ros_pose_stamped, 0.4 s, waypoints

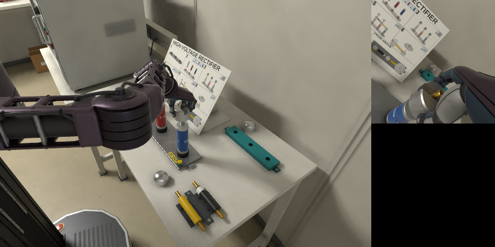R 556 14 214, 0 -1 -100, 97 25 0, 48, tips 14 11 105, 20 72 105, 5 71 105, -8 36 47, -18 35 42. Base. Camera 364 -581 701, 25 71 -66, 94 -33 -1
pose: {position: {x: 0.5557, y: 0.0139, z: 0.2136}, orientation: {x: 0.612, y: 0.791, z: -0.001, w: 0.003}}
gripper: {position: 0.0476}
thumb: {thumb_x: 0.0137, thumb_y: 0.0111, thumb_z: 0.1046}
index: {index_x: 0.0201, index_y: 0.0715, index_z: 0.1054}
middle: {middle_x: 0.0053, middle_y: 0.0709, middle_z: 0.1051}
ring: {ring_x: -0.0081, ring_y: 0.0356, ring_z: 0.0470}
little: {little_x: -0.0183, little_y: 0.0348, little_z: 0.0425}
base: {forward: 0.0000, left: 0.0000, turn_left: 0.000}

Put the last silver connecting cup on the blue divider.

pose: {position: {x: 0.5559, y: 0.0125, z: 0.1988}, orientation: {x: 0.609, y: 0.793, z: -0.001, w: 0.002}}
gripper: {position: 0.0325}
thumb: {thumb_x: 0.0147, thumb_y: 0.0261, thumb_z: 0.1026}
index: {index_x: 0.0196, index_y: 0.0624, index_z: 0.1045}
middle: {middle_x: 0.0052, middle_y: 0.0640, middle_z: 0.1041}
ring: {ring_x: -0.0082, ring_y: 0.0349, ring_z: 0.0475}
little: {little_x: -0.0181, little_y: 0.0348, little_z: 0.0424}
base: {forward: 0.0000, left: 0.0002, turn_left: 0.000}
